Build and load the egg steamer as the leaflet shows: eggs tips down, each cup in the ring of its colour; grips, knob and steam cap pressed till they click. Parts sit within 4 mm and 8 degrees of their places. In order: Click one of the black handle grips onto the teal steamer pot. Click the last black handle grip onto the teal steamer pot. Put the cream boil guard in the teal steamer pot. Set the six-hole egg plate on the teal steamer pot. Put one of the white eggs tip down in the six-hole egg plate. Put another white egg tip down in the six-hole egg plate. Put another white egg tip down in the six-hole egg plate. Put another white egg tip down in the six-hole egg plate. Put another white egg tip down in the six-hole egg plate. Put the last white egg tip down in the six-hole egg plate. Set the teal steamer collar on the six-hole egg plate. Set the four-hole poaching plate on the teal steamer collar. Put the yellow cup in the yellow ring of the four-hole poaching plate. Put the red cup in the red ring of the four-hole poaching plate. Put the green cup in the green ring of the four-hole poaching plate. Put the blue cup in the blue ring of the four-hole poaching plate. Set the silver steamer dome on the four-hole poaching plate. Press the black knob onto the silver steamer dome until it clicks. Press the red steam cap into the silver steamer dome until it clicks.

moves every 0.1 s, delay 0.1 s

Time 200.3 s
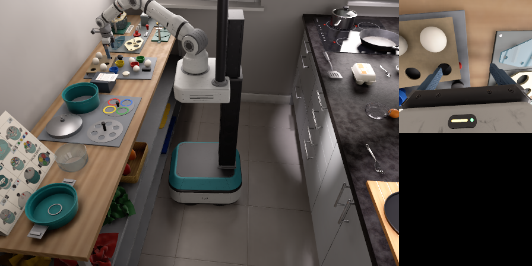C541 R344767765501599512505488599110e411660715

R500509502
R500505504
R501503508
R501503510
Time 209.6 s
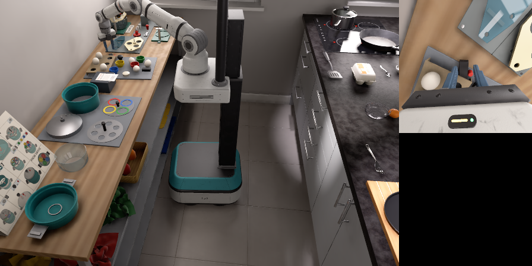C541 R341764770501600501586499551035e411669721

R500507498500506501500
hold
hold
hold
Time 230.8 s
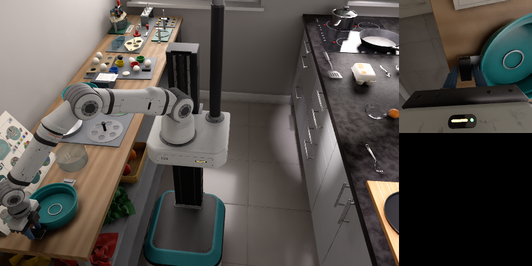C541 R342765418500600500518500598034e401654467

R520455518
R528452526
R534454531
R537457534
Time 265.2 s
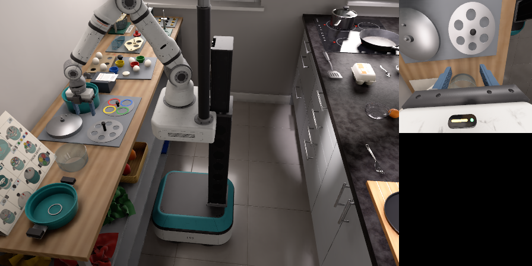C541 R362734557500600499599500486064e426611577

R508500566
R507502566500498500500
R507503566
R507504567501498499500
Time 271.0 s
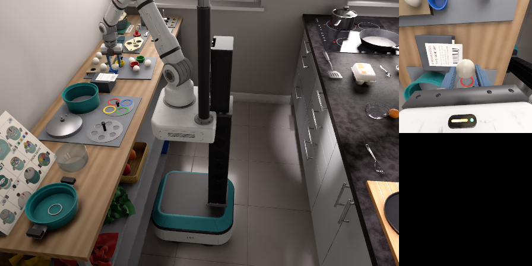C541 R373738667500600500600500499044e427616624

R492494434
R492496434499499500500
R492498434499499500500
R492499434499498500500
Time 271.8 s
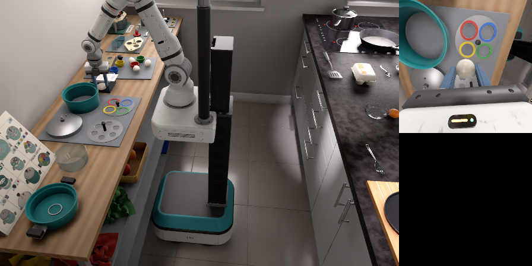C541 R366735609500600501600500504044e429608597

R492504434
R491505433499498500500
R491506433
R491506434499498500500
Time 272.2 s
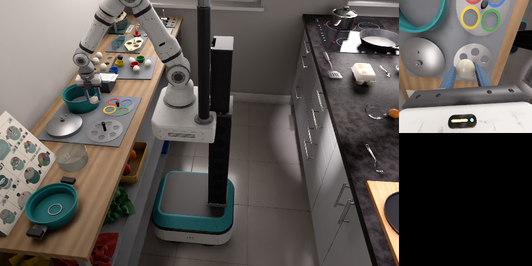C541 R363736576500600501600500507044e425610583

R491507434
R491507433499499500500
R491508433500498500500
R491508433
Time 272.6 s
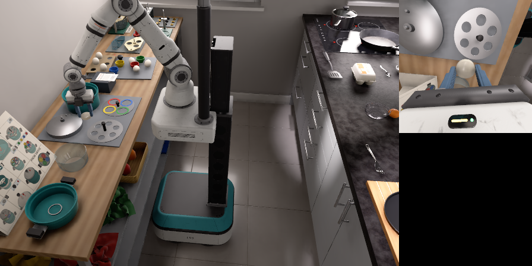C541 R360739551500600500600500509044e421614573

R491509433499499501500
R491510434499498501500
R491510434
R491510433499499500500
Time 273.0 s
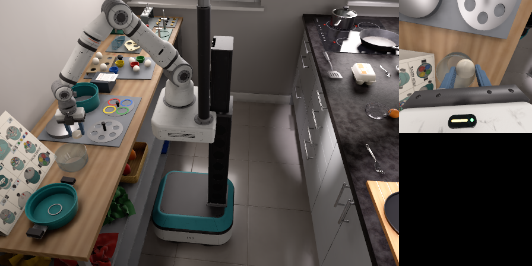C541 R356743519500600501599500512044e415624554

R491511433499499500500
R491512434500498500500
R491512434
R491513434499499500500
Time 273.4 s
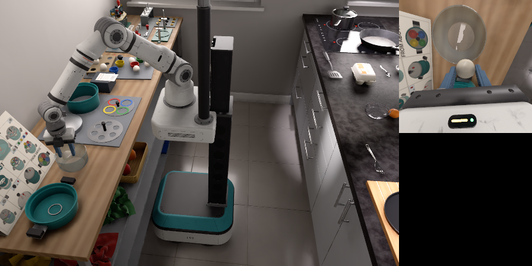C541 R353746494500600501599500513044e411634542

R491514435499499501500
R491515436499499501500
R493517442
R494518450499499500500
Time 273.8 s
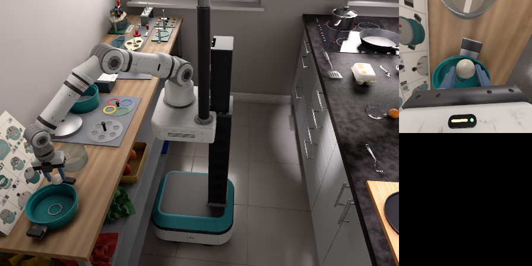C541 R350752466500600501599500515044e408653526

R495518466
R496516480
R498509491
R500503498
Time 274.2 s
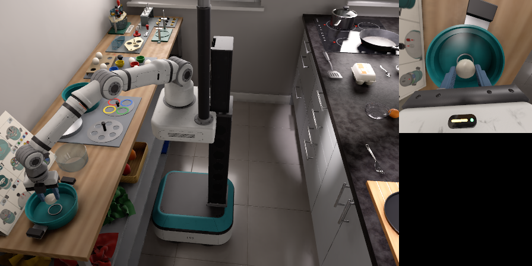C541 R348760449500600500599500516044e406674517

hold
hold
R500508500
R500517500
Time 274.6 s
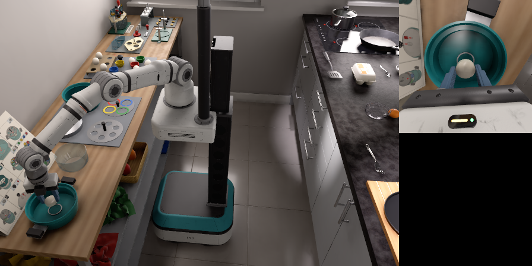C541 R348760449500600500599500516044e406673517

R501523500499500500500
R500523500
R500520500
R500514500
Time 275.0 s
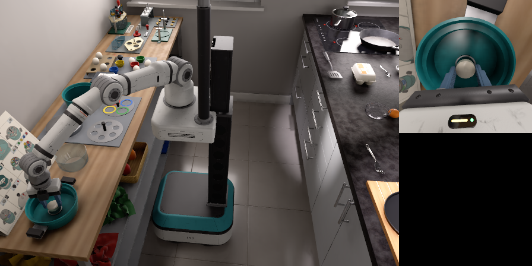C541 R348770449500600499599500516044e405679516

R500506500
hold
hold
R501501500500500500510
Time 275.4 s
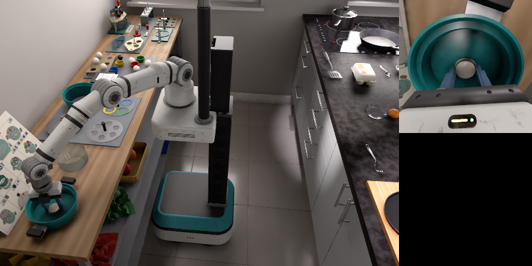C541 R348772449500600499599500516044e405680515

hold
hold
R500501500
hold
hold
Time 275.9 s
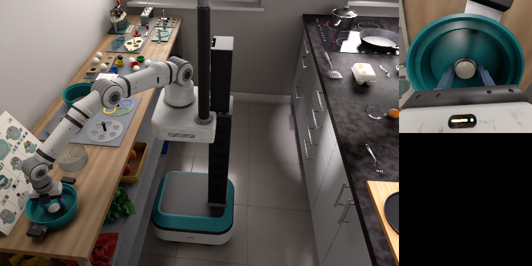C541 R348773449500600499599500516054e405680515

R500495500
R500488500
R500486500
hold
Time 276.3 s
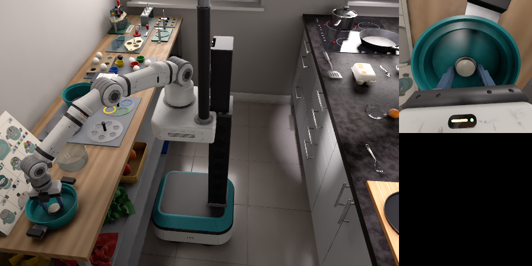C541 R348770449500600499599500516054e405679516

hold
hold
R501489503500500500475
R502478509500499500500
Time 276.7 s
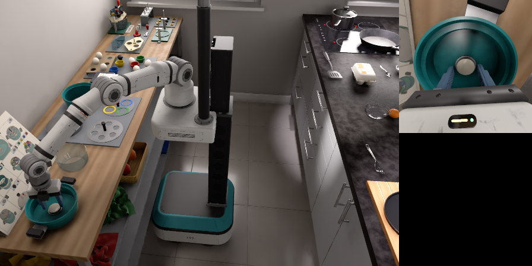C541 R348769449500600499599500516054e405678516

R505471525
R509471541500499500500
R512474553500498500500
R513480559501498500500
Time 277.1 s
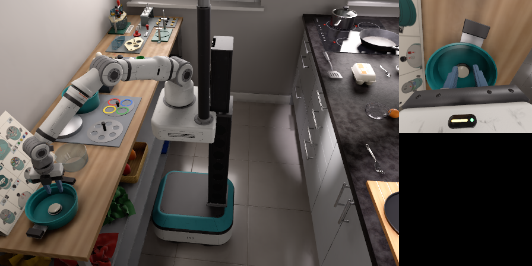C541 R351755465500600498598501518029e408653526

R513486562501498499500
R514490563501497499500
R514493564
R514494564501498500500
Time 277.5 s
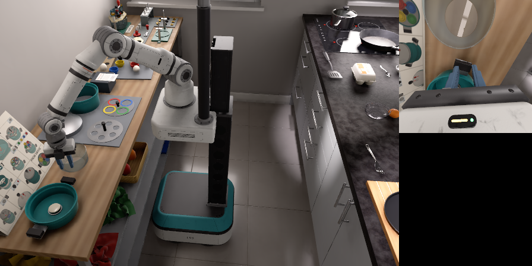C541 R356751489500600499598500521029e411638537

R514496564501497500500
R514497564501497499500
R513498563501497499500
R513499563501497500500
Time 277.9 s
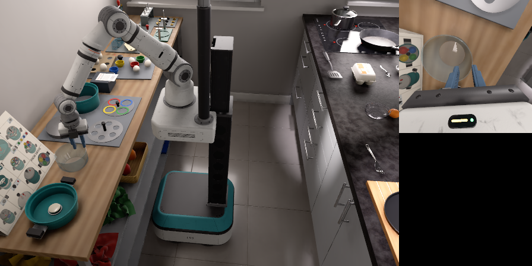C541 R363749520500600499597500525029e416622555

R514501564501498500500
R514502563500498500500
R513503563500498500500
R513505562501498499500
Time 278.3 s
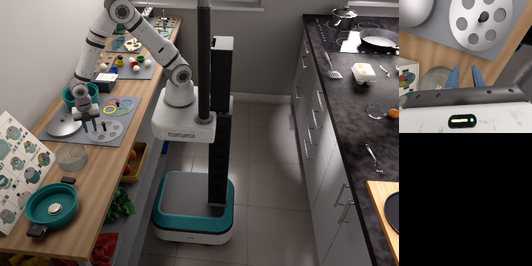C541 R368750545499600499596501528029e418617566

R512507556501498499500
R509510547501498500500
R506513531
R503514516
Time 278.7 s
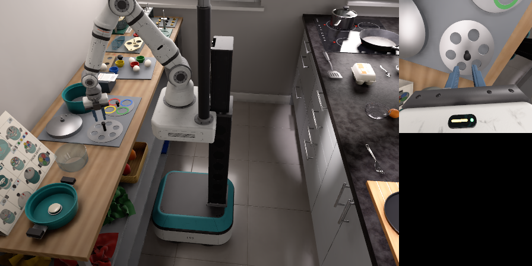C541 R372754568500600500595500531029e418614578

R501509506
R500503502
hold
hold
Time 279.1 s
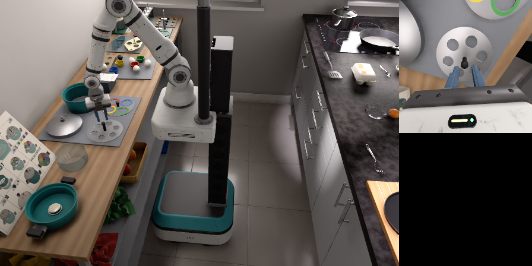C541 R373757570500600500595500531029e416616579

R498510499
R497520500
R498523500
R499520500
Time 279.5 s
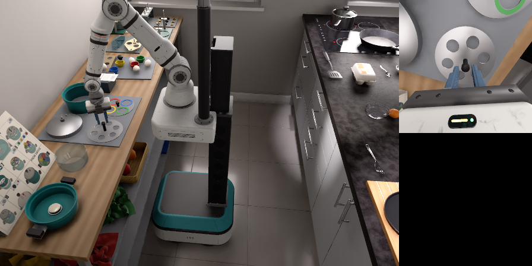C541 R372763570500600500595500531029e412619578

R500511500
R500503500
R501500500
R501500500
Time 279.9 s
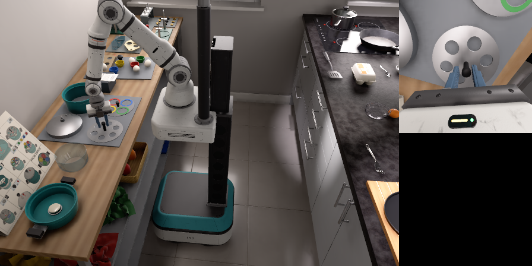C541 R372767570500600500595500531029e407622577

R500500500500500500472
hold
hold
hold
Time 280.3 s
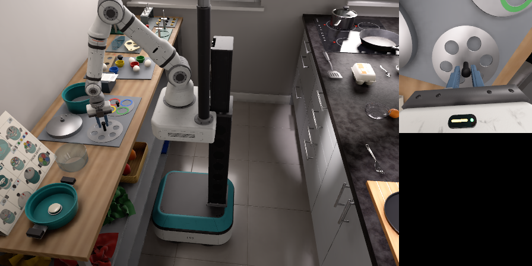C541 R372767570500600500595500531020e407622577

hold
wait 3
R500489499
R500476497
R499464487
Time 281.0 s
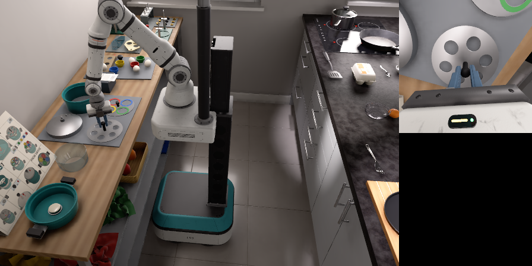C541 R372765570500600500595500531019e408621578

R496458473
R494461458
R492469447500501500500
R491478440
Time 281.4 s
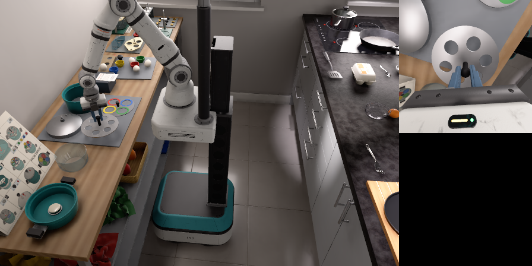C541 R370749559500600500595500531019e421613575

R491485437
R491491435
R490493435500501500500
R490496435
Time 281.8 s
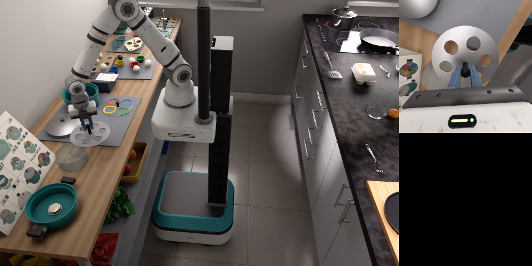C541 R367741532500600501595500530019e423615563

R491498435499501500500
R491500435
R490501434499501501500
R490502434
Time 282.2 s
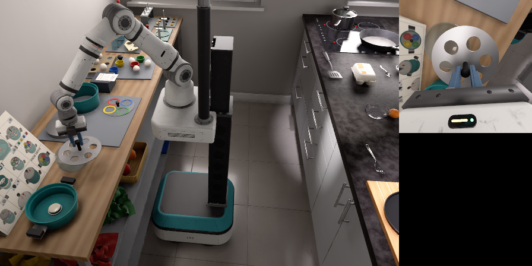C541 R363740504501600501596499529019e419623549

R491504435500501500500
R491506435
R490508436
R491509442
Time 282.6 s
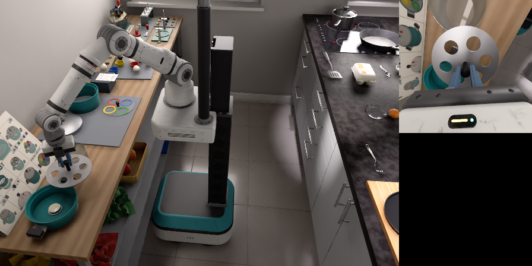C541 R360741475501600501596499528019e415637533

R493511451499501501500
R495513466
R496513480
R498508491
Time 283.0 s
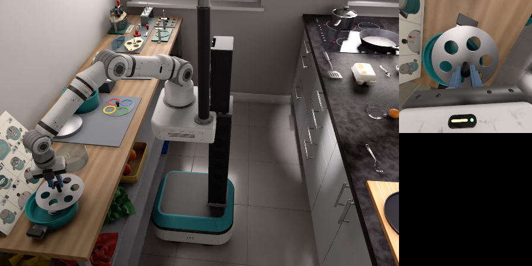C541 R357746453500600501596500527019e412655521

hold
R500499500
hold
R498500500
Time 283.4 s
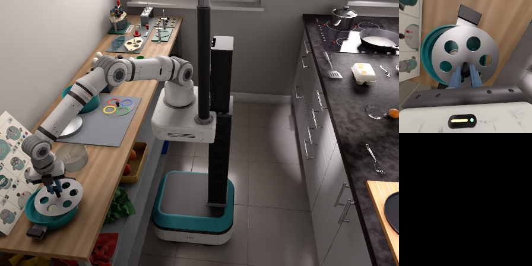C541 R357748451500600500596500527019e412658519

R492503499
R485507497
R481512496499500499500
R481515496
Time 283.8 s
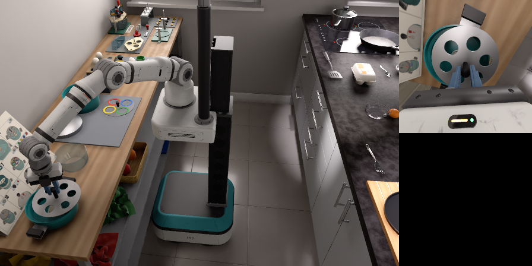C541 R352750450500600500596500527019e408666518

R488514498
R497512499
R501506499
hold
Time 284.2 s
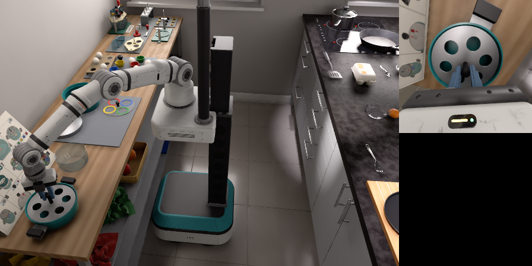C541 R348756449501600500596499527019e406672517

R500500500
hold
R500501500500500500533
hold
hold
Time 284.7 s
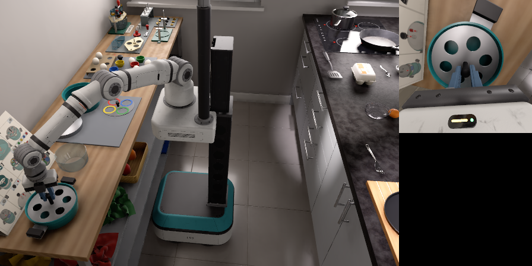C541 R348757449501600500596499527024e406672517

hold
hold
hold
R500497500
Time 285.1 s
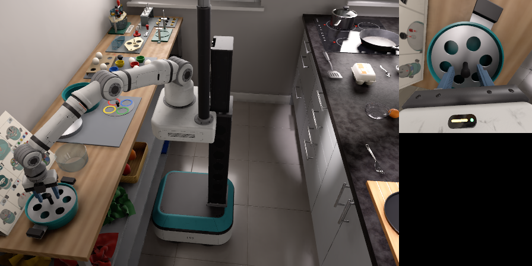C541 R348757449501600500596499527052e406672517

R500488500
R501479504
R504477521501501500500
R508480541502502501500
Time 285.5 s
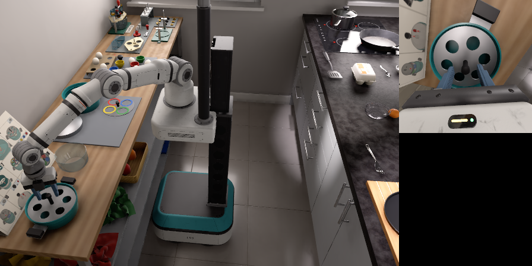C541 R348752450501600500596499527052e407669518

R512486556503502501500
R514491563504503501500
R514496564505503501500
R513497565505503500500
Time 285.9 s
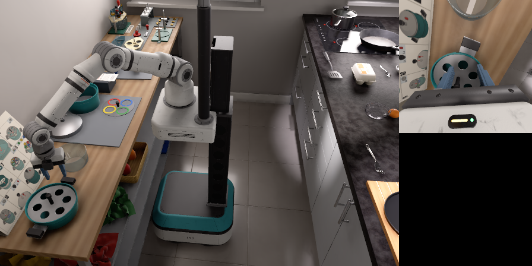C541 R352746471499600503597500523052e411645529

R514498565505503500500
R514498565506504501500
R514499565506504501500
R513500565506504500500
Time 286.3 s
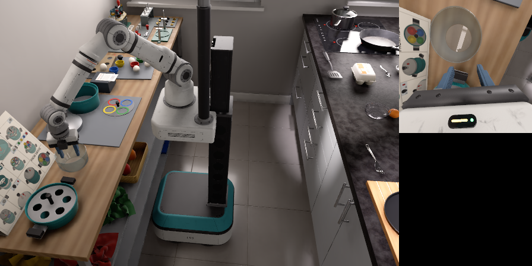C541 R358745500498599511598500518052e415630542

R513500565506504500500
R513500564506504501500
R514500565507504501500
R514500565507504500500
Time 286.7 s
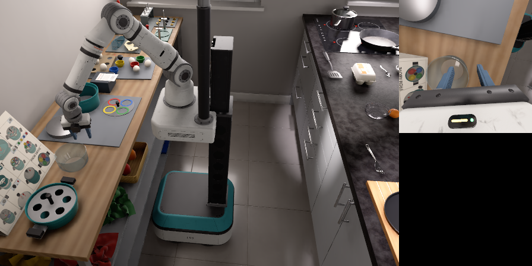C541 R364745528498598518599500512052e419621555

R513501565506505500500
R513501565507505500500
R513501564507505500500
R513501564507504500500
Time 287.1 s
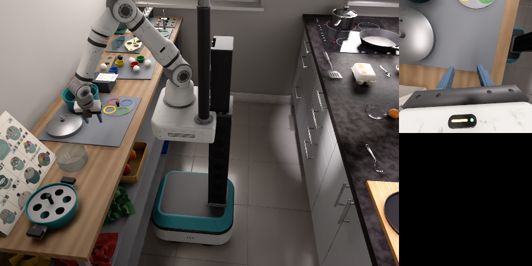C541 R370745557499596527600500505052e421615566

R513501565507504500500
R513501565507505500500
R513502564507505500500
R513502564507505500500
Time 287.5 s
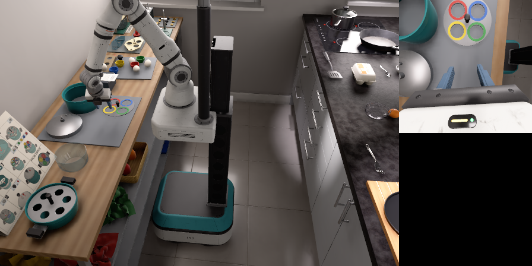C541 R376746585501593536600499499052e422612577

R513502565507505500500
R513502565507504500500
R513502565507504499500
R512502565507505499500
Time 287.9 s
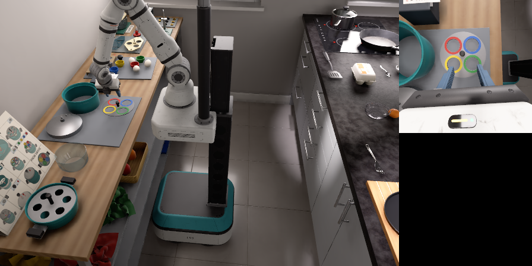C541 R382747613504589545600500492052e422612588

R512503565507505499500
R513503565507504500500
R513503565507504500500
R512503565506504499500
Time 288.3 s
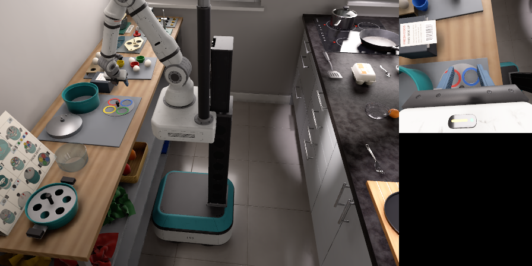C541 R389749644509584553599500484052e420614605

R512504565506504499500
R512504566506504499500
R512505566506504499500
R512505566506504499500
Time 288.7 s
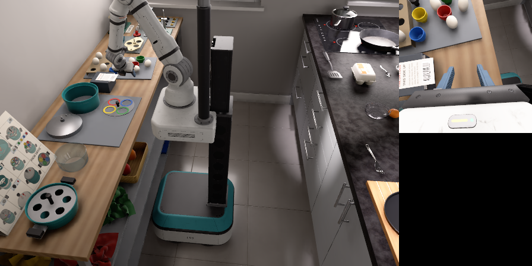C541 R394750669513581558598500479052e419617617

R513506565506504499500
R513506565506503499500
R513508565506503498500
R512509564505503498500
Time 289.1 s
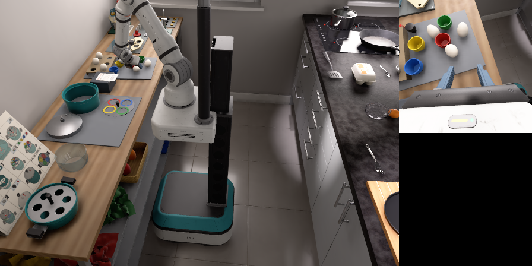C541 R400753696517576563596500473052e420624633

R511511559504503499500
R510512550504502500500
R508512536503501500500
R505511524
